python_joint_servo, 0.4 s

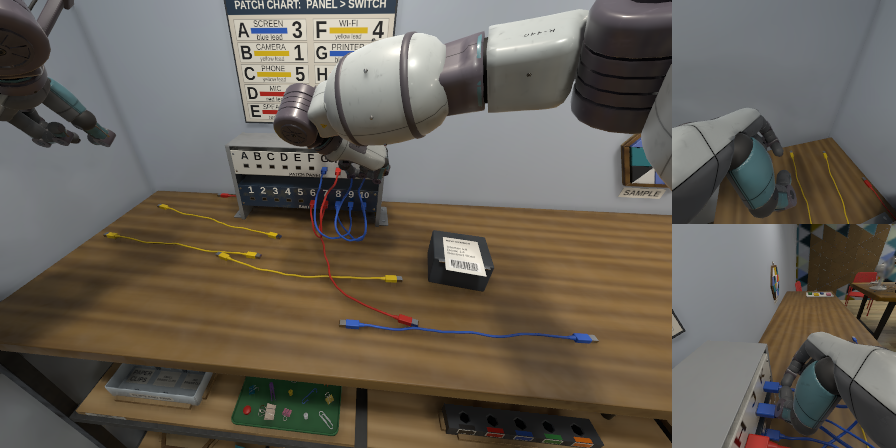R joints 147 18 -117 84 -103 105 -3, 888 -138 172, 52 -16 -84, -30 -95 -1, 0, tips 25 47 133, 28 64 134, 9 56 79. L joints 155 63 -101 116 -120 98 -45, 768 381 312, 54 -12 -83, -21 -98 1, 14, tips 24 -34 133, 26 -82 135, 8 -54 93. Torso joints 292. Base. Head -5 34. Camera 261 -7 460, 83 -7 -56, -9 -100 0
right.servo_j([2.568, 0.320, -2.034, 1.469, -1.804, 1.837, -0.057])
right.gripper.move(0.000)
right.move_thumb(0.025, 0.047, 0.133)
right.move_index(0.028, 0.064, 0.134)
right.move_middle(0.009, 0.056, 0.079)
left.servo_j([2.707, 1.105, -1.771, 2.022, -2.098, 1.708, -0.789])
left.gripper.move(0.014)
left.move_thumb(0.024, -0.034, 0.133)
left.move_index(0.026, -0.082, 0.135)
left.move_middle(0.008, -0.054, 0.093)
torso.move(0.292)
base.move(0.000, 0.000, 0.000)
head.move(-0.086, 0.592)

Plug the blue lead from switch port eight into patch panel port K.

right.servo_j([2.584, 0.329, -2.024, 1.500, -1.789, 1.859, -0.043])
right.gripper.move(0.017)
right.move_thumb(0.024, 0.031, 0.134)
right.move_index(0.025, 0.083, 0.135)
right.move_middle(0.009, 0.054, 0.093)
left.servo_j([2.609, 1.125, -1.689, 2.051, -2.118, 1.538, -0.955])
left.move_thumb(0.025, -0.033, 0.133)
left.move_index(0.026, -0.083, 0.135)
left.move_middle(0.008, -0.054, 0.092)
head.move(-0.085, 0.592)
